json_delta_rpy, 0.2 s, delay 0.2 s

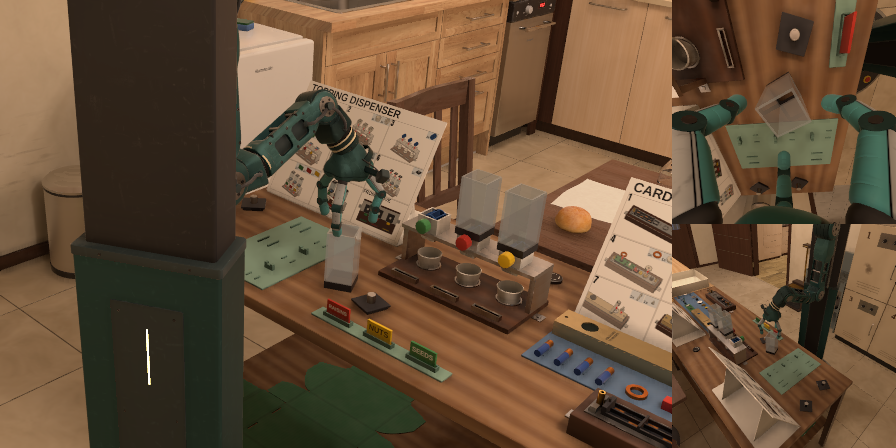R 354 -180 151, -1 0 -100, -47 88 0, 97, tips 0 -57 152, 49 29 152, -49 28 152. Base. Camera -1170 -494 883, 88 19 -43, 24 -97 6

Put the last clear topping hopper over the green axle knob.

{"arm": {"position": {"x": 0.3, "y": 0.0, "z": -11.3}, "rotation": {"roll": 0.1, "pitch": -0.5, "yaw": 0.5}, "grip": 0.61, "thumb": {"thumb_x": 0.0, "thumb_y": 5.4, "thumb_z": 0.3}, "index": {"index_x": -5.8, "index_y": -2.8, "index_z": 0.2}, "middle": {"middle_x": 4.8, "middle_y": -3.0, "middle_z": 0.2}}}
